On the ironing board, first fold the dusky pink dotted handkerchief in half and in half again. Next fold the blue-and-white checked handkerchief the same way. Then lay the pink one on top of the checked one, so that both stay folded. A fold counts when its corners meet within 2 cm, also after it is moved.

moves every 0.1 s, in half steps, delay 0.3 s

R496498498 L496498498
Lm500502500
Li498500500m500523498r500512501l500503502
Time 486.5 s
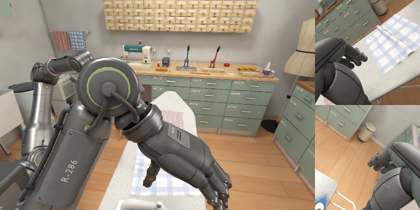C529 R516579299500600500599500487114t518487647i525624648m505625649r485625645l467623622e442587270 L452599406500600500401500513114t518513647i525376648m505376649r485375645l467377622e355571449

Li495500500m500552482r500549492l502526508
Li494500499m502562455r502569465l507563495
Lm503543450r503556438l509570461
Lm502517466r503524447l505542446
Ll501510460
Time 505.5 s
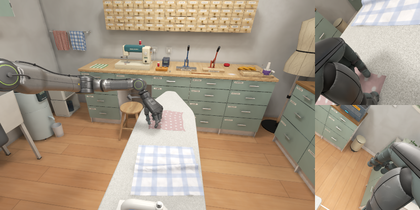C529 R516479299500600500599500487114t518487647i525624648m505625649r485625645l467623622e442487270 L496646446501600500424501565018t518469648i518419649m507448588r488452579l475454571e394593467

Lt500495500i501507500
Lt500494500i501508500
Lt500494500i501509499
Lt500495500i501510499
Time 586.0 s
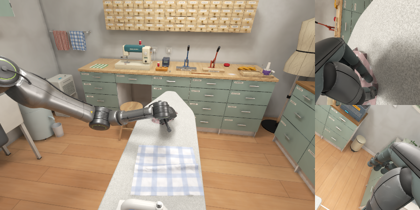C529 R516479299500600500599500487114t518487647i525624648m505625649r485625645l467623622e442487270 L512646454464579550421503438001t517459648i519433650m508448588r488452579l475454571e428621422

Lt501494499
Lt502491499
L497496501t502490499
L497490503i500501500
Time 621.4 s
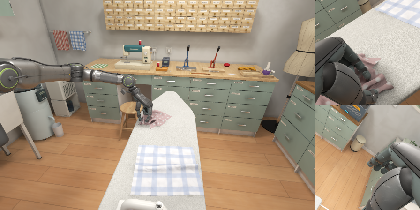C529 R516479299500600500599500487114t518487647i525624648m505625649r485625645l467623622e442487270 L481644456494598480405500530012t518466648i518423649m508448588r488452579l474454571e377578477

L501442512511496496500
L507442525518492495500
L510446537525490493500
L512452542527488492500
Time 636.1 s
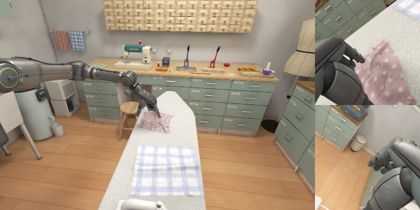C529 R516479300500600500599500487114t518487647i525624648m505625649r485625645l467623622e442487270 L489635456499600499401499512082t518512647i518376648m507448588r488452579l474454571e381575477

hold
hold
L517502512500504500500t500496501i500503501
L536506522500508500500t500492501i500506501
L559510535500510500500t500489501i500509501
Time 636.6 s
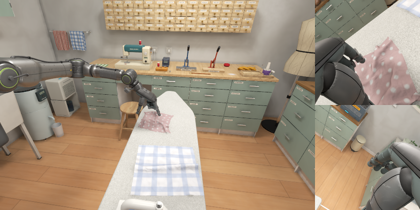C529 R516479299500600500599500487114t518487647i525624648m505625649r485625645l467623622e443488270 L489634458499600499401499512082t518512647i518376648m507448588r488452579l474454571e380571478

L571512542500512500500t500491500i500509500
L578512546500512500500t500494500i500509500
L578512546500512500500i500510500
L578512546501512498500t500513498i500510500
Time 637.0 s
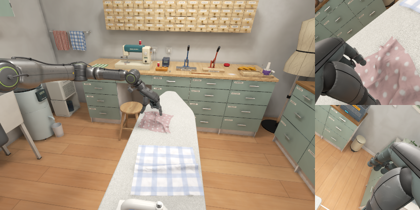C529 R516479299500600500599500487114t518487647i525624648m505625649r485625645l467623622e442488270 L495635462499600499401499516069t518503649i518385649m507448588r488452579l474454571e384576476

L578512546503514499500i500510500
L580512546503514499500t500508499i500510500
L578512546503512499500i500511500
L573512543503512499500i500511500
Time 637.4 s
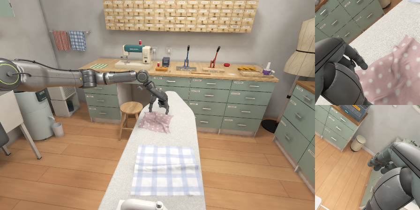C529 R516479299500600500599500487114t518487647i525624648m505625649r485625645l467623622e443488270 L507637470499600499403499523066t518507648i518398649m507448588r488452579l474454571e397585470

L561510536503510499500t500495501i500501500
L540504522t500488501i501504499m500500498r500500498l501500498
L519500511t500496500i500503500m500500501r499500500l501500500
Lt500497499i500504500m500500501r500500501
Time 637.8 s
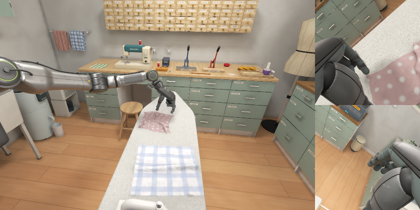C529 R516479299500600500599500487114t518487647i525624648m505625649r485625645l467623622e443488270 L520640477498600499404499530063t518510648i518412649m507448588r488452579l474454571e415587461

Lt499497499m500500501r500500501
Lt500492500
Lt500490500
L497496497500500500500t500490500
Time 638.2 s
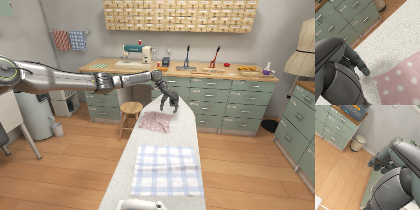C529 R516479299500600500599500487114t518487647i525624648m505625649r485625645l467623622e443488270 L524641480498600500405499532053t518502648i518414649m507448589r488452579l475454571e424585457

Lt500489500
Lt500489500
L496496498t500489500
Lt500489500
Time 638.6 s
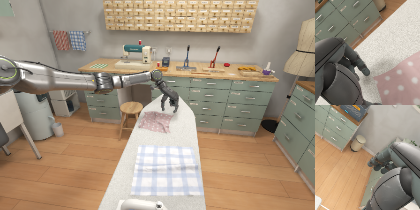C529 R516479299500600500599500487114t518487647i525624648m505625649r485625645l467623622e443488270 L524641480499600500405499532041t518490648i518414649m507448588r488452579l475454571e424586457

Lt500498500i500504500l500500499
Lt500501500i499500500
Lt500499500i499500500
L496500494t500498500i500501500
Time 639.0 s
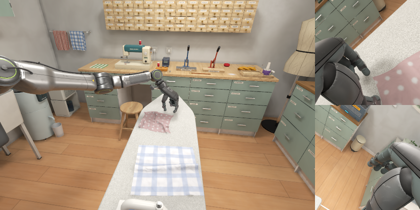C529 R516479299500600500599500487114t518487647i525624648m505625649r485625645l467623622e443488270 L524641480498600500405499532028t518477648i518415649m507448588r488452579l475454571e424585457

L497512483501500498500t501493499i501507499m500500498r500500499l500500499
L496524479t500498500i500499500m499500500r500499500l500500501
L497532481t500498500i500501500m500500501r500499500
L496530489i499497500m500500501r500500501
hold
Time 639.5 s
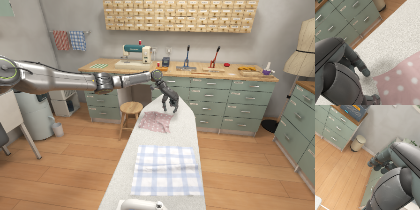C529 R516479299500600500599500487114t518487647i525624648m505625649r485625645l467623622e443488270 L524641479499600500405499532024t518475648i518418649m508448588r488452578l475454570e424586457

hold
L497500497
hold
Li500499501
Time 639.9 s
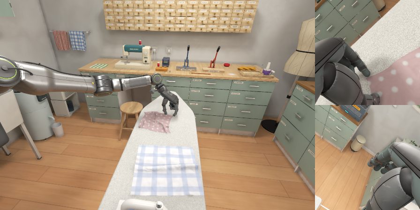C529 R516479299500600500599500487114t518487647i525624648m505625649r485625645l467623622e443488270 L524646477499600500405499532023t518473648i518416649m507448588r488452579l474454571e423589455

Li500498501
L495500498t500497500i500501500
L492502499499500497500t500495500i500504500
L491504500
L488504501t500496500i500504500
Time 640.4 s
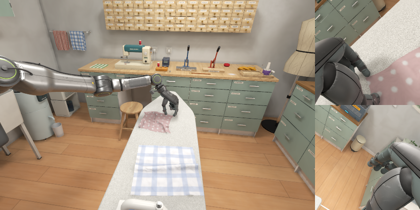C529 R516479299500600500599500487114t518487647i525624648m505625649r485625645l467623622e443488270 L524646477499600500405499532023t518473648i518417649m507448588r488452579l474454571e424589455

L488504501t500496500i500505500
L489504500i500505500
L489504500t500497500i500506500
L488504501t500496500i501507499
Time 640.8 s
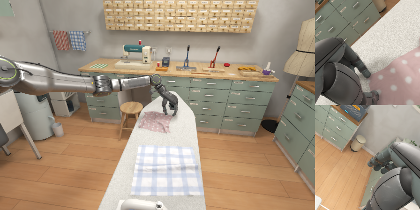C529 R516479299500600500599500487114t518487647i525624648m505625649r485625645l467623622e443488270 L524646477501600500405501532016t518468648i518420649m507448588r488452579l474454571e422589456

L486504502t500496500i501508499
L486504502t500496500
L488504501t499497500i500504500
L489504500t499498500i500504500
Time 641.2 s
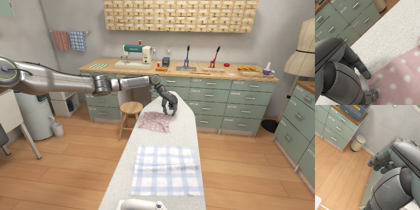C529 R516479299500600500599500487114t518487647i525624648m505625649r485625645l467623622e442488270 L523646478501600499405501532010t518464648i518424649m507448588r488452579l474454571e421589457

L488504501t499497500i500505500
L486504502t500497500i501506500
Lt500496500i501507499
L486506502t500496500i501509499
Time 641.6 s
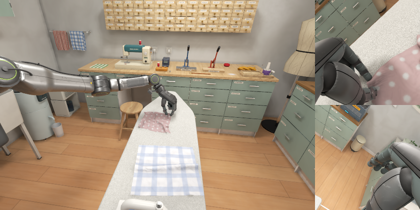C529 R516479299500600500599500487114t518487647i525624648m505625649r485625645l467623622e442488270 L522646478501600499405501532004t518460648i518428650m507448588r488452579l474454571e420590457

L488506503i501508499
Lt500497500i501508499
Lt500497500i501508498
Lt500496500i501508498
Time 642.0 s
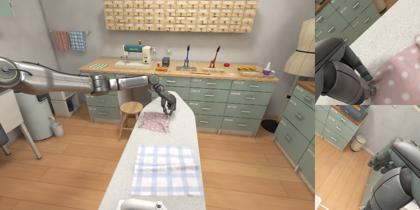C529 R516479299500600500599500487114t518487647i525624648m505625649r485625645l467623622e442488270 L521646478501600499405502532000t518455648i519433650m507448588r488452579l474454571e419590458

L493502501t500496500i501507498
L494498499t500499500i500503499
L493490497t501495498i502509497m500500499r500500499l501500499
L488476493t501489496i502515495m500500496r500500496l501500497
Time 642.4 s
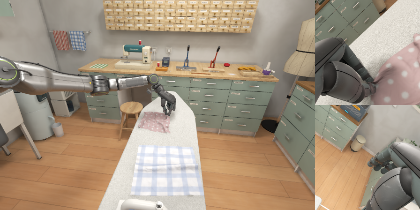C529 R516479299500600500599500487114t518487647i525624648m505625649r485625645l467623622e442488270 L520646478501600499405501532000t518453648i519436650m507448588r488452579l474454571e418590459

L485470489t501485495i503518494
L488470488m500500496r500500496l501499497
L491482491m500500496r500500497l501499497
Li503517494m500500496r500500497l501499497
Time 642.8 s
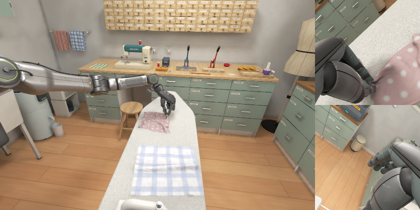C529 R516479300500600500599500487114t518487647i525624648m505625649r485625645l467623622e442488270 L519645478500600499405501532000t518453648i519436650m507448586r488452577l475454569e417590459

Lm500500496r500500497l500500497
Lm500500496r500499497l500500497
Lm500500496r500499497
L493494495500494500500m500499497r500499497l500499497
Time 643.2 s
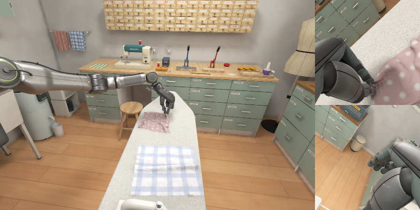C529 R516479299500600500599500487114t518487647i525624648m505625649r485625645l467623622e443488269 L518642477501600500405501532000t518454648i520437650m507448581r488452573l475453565e415589461

L484490486500482500500m500499498r499499497
L474486475502468501500m500499498
L465482465502458501500m500499499r499498499l500499499
L462480457500452500500r500498499
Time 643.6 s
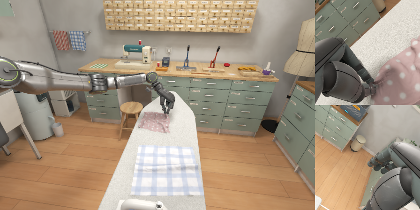C529 R516479299500600500599500487114t518487647i525624648m505625649r485625645l467623622e443488269 L518642477500600499405501531000t518454649i520437650m507447576r489451569l475452562e415589461

L460482452498450499500
L460486452498448499500l500499500
L459490449498448499500
L459494445500446500500
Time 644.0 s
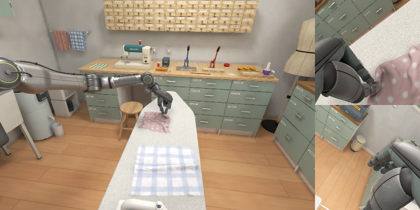C529 R516479299500600500599500487114t518487647i525624648m505625649r485625645l467623622e443488270 L514640472500600500400500509000t518454649i520437650m507446575r488449567l474451561e405590465

L456496437500446500500
L454498427500448500500
L452500415500450500500
L456500411500452500500
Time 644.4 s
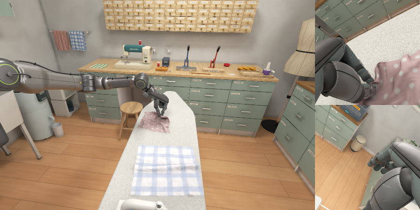C529 R516479299500600500599500487114t518487647i525624648m505625649r485625645l467623622e443488270 L508639464500600500402500481000t518454649i520437650m507446575r488449567l474450561e397591468

L469502407500452500500
L484502417499450502500
L499504428499448502500
L513506442499448502500
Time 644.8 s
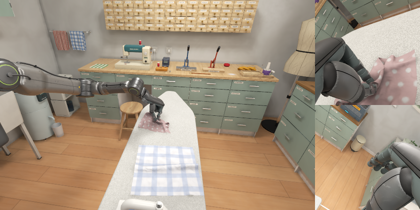C529 R516479299500600500599500487114t518487647i525624648m505625649r485625645l467623622e442487270 L501640452501600500410501456000t518454649i520437650m507446575r488449567l474450561e394598465

L521506452499448502500
L532510462499448502500
L541512468499450502500
L545516472499452502500
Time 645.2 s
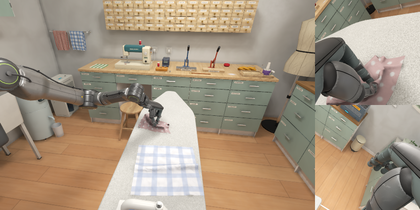C529 R516479299500600500599500487114t518487647i525624648m505625649r485625645l467623622e442487270 L501640441501600500426501433000t519454649i520438650m507446575r488449567l474450561e401610454

L549516478501458503500
L542516484501466503500
L529508489502478501500
hold
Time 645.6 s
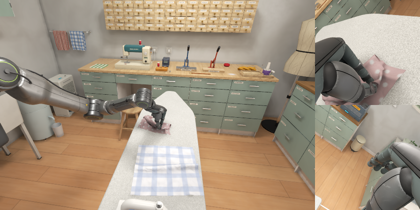C529 R516479299500600500599500487114t518487647i525624648m505625649r485625645l467623622e442488270 L507643437501600499446500416000t519454649i520438650m507446575r488449567l474450561e413618440

L502498496
hold
hold
hold
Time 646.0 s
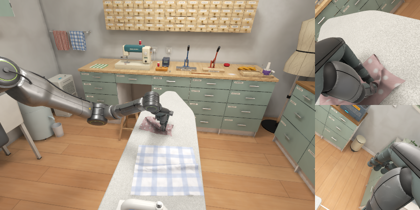C529 R516479299500600500599500487114t518487647i525624648m505625649r485625645l467623622e442488270 L512645435500600500457500410000t519454649i520438650m507446575r488449567l474450561e421620431

hold
L500498496
L501498492t500489496i502511496m500501502r500501502l501501502
L502498490t499500498i500499499m500502508r500502505l501501504
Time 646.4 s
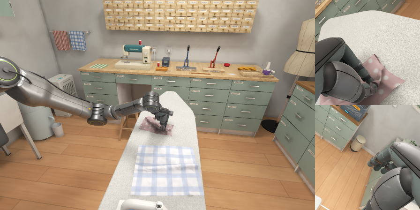C529 R516479299500600500599500487114t518487647i525624648m505625649r485625645l467623622e442487270 L512645435500600500457500410000t519454649i520438650m507446575r488449567l474450561e422620431

L503496488t499507499i498488500m500500509r500501507l502504507
L504496491t499508500i498485501m500499509r500501505l501502507
L504496491t499507500i498484500m500500507l500501505
Li500495499m500501504r500500502l500500502
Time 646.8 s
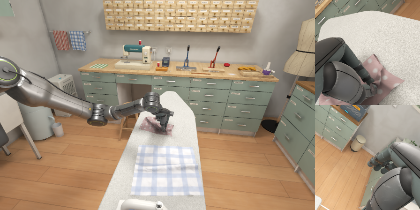C529 R516479299500600500599500487114t518487647i525624648m505625649r485625645l467623622e442487270 L513645435500600500457500410000t519457648i520439650m507448580r488451571l474451564e422621430

L501498492i500500499r500500502l500500502
L506496485r500500502
L514492473i500501500r500500502
L520484465r500501502
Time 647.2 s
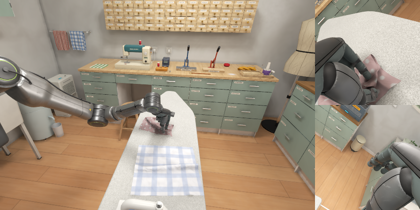C529 R516479299500600500599500487114t518487647i525624648m505625649r485625645l467623622e442487270 L514645434500600500457500410010t518464648i518424649m507448589r488451575l475453570e423621429

L521476461
L519460467
L512448479
L490448507500506500500
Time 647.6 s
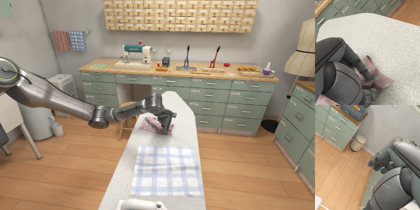C529 R516479299500600500599500487114t518487647i525624648m505625649r485625645l467623622e442487270 L516644430500600500457500410009t518464648i519425649m507448589r488452578l474453571e425621426

L468460538500512500500
L443474573500518500500
L427484595500522500500
L420490607500524500500
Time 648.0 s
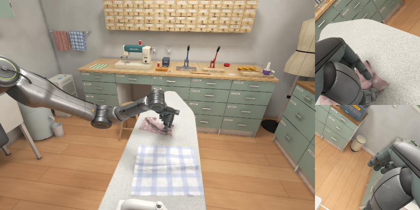C529 R516479299500600500599500487114t518487647i525624648m505625649r485625645l467623622e442487270 L518637428500600500456500410009t518464648i519426649m507448588r488452578l474453571e430619423

L417490608500526500500
L417490608498526499500
L419490604498524499500
L428492593498522499500
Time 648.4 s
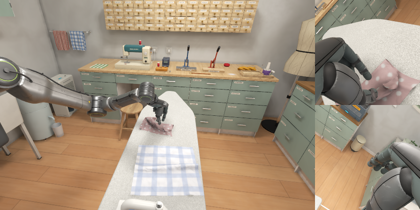C529 R516479300500600500599500487114t518487647i525624648m505625649r485625645l467623622e442487270 L507635442500600500446500416009t518464648i519426649m507448588r488452578l474453571e418614441

L441494574500518500500
L461494548
hold
hold
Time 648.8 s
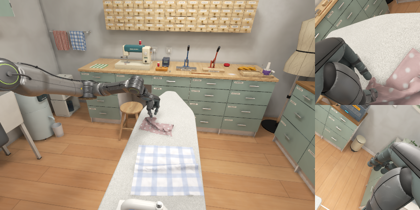C529 R516479299500600500599500487114t518487647i525624648m505625649r485625645l467623622e443488270 L495634458500600500435500424009t518464648i519426649m507448588r488452578l474453571e399599463

hold
hold
hold
L499498497500510500500i500501500
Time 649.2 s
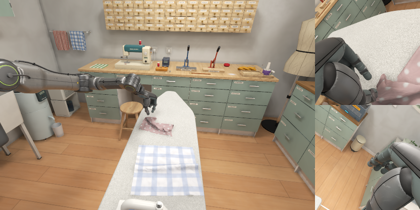C529 R516479299500600500599500487114t518487647i525624648m505625649r485625645l467623622e443488270 L492634462500600500433500426009t518464648i519426649m507448588r488452578l474453571e392591469

L503498493500520500500t500496500i500503500
L507498490500534500500i500503500
L510498487500542500500t500501500i500501500
L513500486500548500500t501497499i501505499m500500499r500500499l501500499
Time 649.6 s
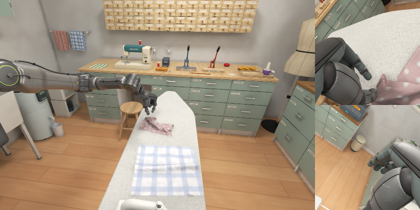C529 R516479299500600500599500487114t518487647i525624648m505625649r485625645l467623622e443488270 L492634462500600500431500427009t518464648i519426649m507448588r488452578l474453571e391591469

L514500484498550499500t500500501i500501500m499500500r500500501l501500500
L514500484499552497500t500499500i500501500m499500500r500500501
L514498484499552497500t500495499i500506499m500500498r500500499l500500499
L514500484499554497500t500499500i499500500m501500500r499500500l499500500
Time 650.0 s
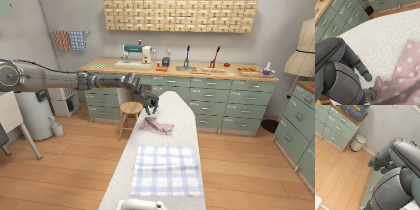C529 R516479299500600500599500487114t518487647i525624648m505625649r485625645l467623622e443488270 L494634461499600500417500444003t518460647i519430649m507448588r488452578l475453571e389588471

L514500484499554497500i500497501r500500501l500500501
L514500484499552497500r500500501l500500501
L513498486501552498500i500498500
L514498484501552498500
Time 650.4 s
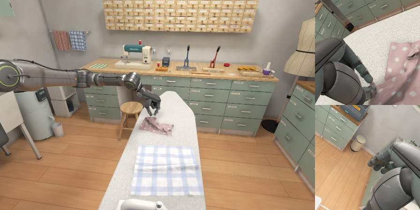C529 R516479299500600500599500487114t518487647i525624648m505625649r485625645l467623622e443488270 L497635458500600500405500470000t518458647i519432649m508448588r488452578l474453571e388585472

L515498485500552500500
L514500484498552499500
L515500485498552499500
L514500484499554497500
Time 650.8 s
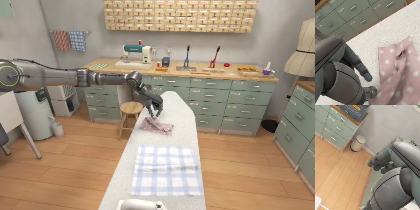C529 R516479299500600500599500487114t518487647i525624648m505625649r485625645l467623622e443488270 L499635456500600500400500498003t518459648i519429649m508448588r488452579l474453571e388584473

L514500484499554497500
L514500484501554498500
L514500484500552500500
L514498484500552500500
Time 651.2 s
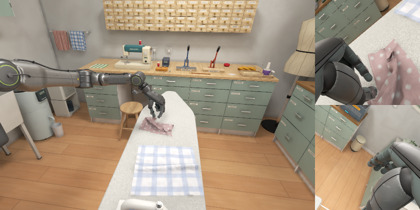C529 R516479299500600500599500487114t518487647i525624648m505625649r485625645l467623622e443488270 L502636454500600499403500526003t518459648i519429649m508448588r488452579l474453571e392586471

L514498482500552500500
L514500482501554498500
L514500482501554498500
L514500484500554500500
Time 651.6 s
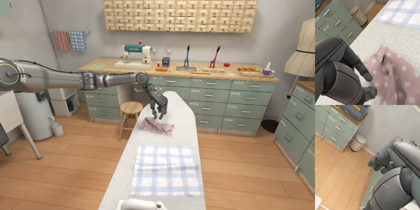C529 R516479299500600500599500487114t518487647i525624648m505625649r485625645l467623622e443488270 L504636452500600499414500552003t518459648i519429649m508448588r488452579l474453571e399588468

L514500484500552500500
L514500484500552500500
L514500484500552500500
L510500487500550500500
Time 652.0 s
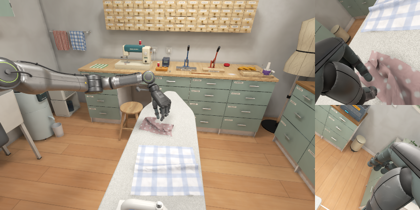C529 R516479299500600500599500487114t518487647i525624648m505625649r485625645l467623622e443488270 L507637450500600499433501574003t518459648i519429649m508448588r488452579l474453571e408591464

L507500488500546500500
L507506490500536500500
L507514490500526500500
L506524492500516500500
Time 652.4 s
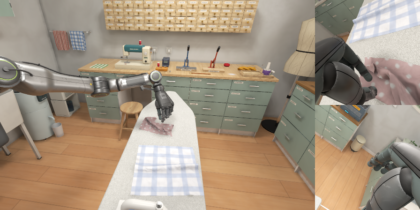C529 R516479299500600500599500487114t518487647i525624648m505625649r485625645l467623622e443488270 L509638448500600499456501590003t518459648i519429649m508448588r488452579l474453571e419591457

L501534492
L500538496
L497538497
L496526498
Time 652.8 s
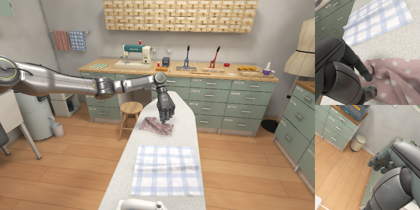C529 R516479299500600500599500487114t518487647i525624648m505625649r485625645l467623622e443488270 L511640447500600498469502595003t518459648i519429649m508448588r488452579l474453571e426591452

L496514498
hold
hold
hold
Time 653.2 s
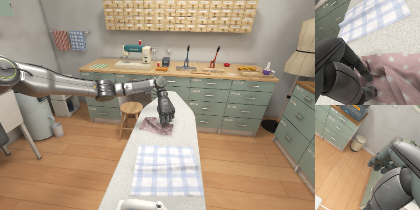C529 R516479299500600500599500487114t518487647i525624648m505625649r485625645l467623622e443488270 L511646446500600498470502595003t518459648i519429649m508448588r488452579l474453571e428593450

hold
L497500497t500505500i499495500
L499502493t500510500i498490500
L500502491t500515500i498486500
L500500491t500519500i499483500
L500500491t500522500i499481500
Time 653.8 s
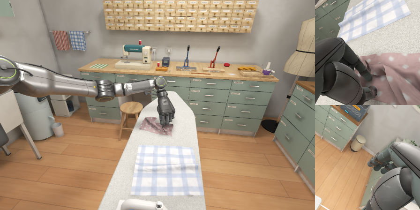C529 R516479299500600500599500487114t518487647i525624648m505625649r485625645l467623622e443488270 L511646446500600499470501595003t518460648i519429649m508448588r488452579l474453571e428594450

L500500491t500523500i500480500
L500500491t500523499i500482499
L498500490t500521499i501484499
L499500488t500519498i500495500
